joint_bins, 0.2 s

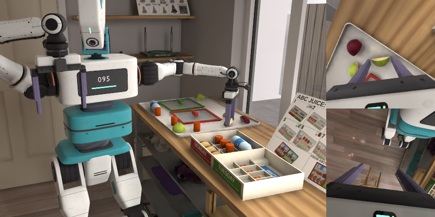R joints 146 48 -108 116 -46 97 -115, 316 -197 1098, 0 0 -100, 0 100 0, 128. L joints 95 129 -96 88 -93 88 -6, 84 708 832, 0 0 -100, 58 -82 0, 78. Torso joints 299. Base. Camera 1337 -389 1394, -84 46 -29, 48 88 0

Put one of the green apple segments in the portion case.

128 128 128 128 128 128 128 255 128 128 127 128 128 127 128 154 128 128 128 128
